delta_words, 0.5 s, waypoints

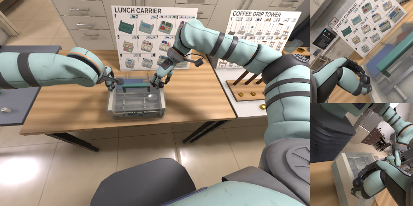R 53 384 319, 0 100 1, -84 1 -54, 32, tips 13 17 105, 18 62 106, 3 62 106. L -155 383 304, 2 100 -2, 12 -2 -99, 32, tips 13 -17 105, 18 -62 106, 4 -62 105. Base. Camera 509, 5 86 50, 100 -6 0

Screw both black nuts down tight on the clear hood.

R up 2 near 1 ccw 34 close 14t500507500i500492500m500492500 L left 1 up 2 away 2 ccw 32 tipleft 1 close 13t500493500i500508500m500507500
